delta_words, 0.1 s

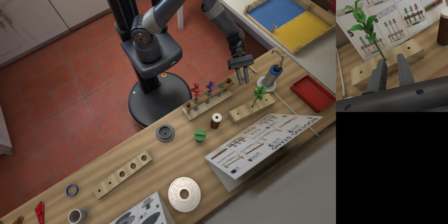R 289 859 522, 16 44 -88, -98 0 -18, 20. Base. Camera 1815, -9 91 40, 100 10 0

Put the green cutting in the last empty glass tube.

R right 31 down 10 near 7 tipnear 1 tipright 1 open 1 B500500500
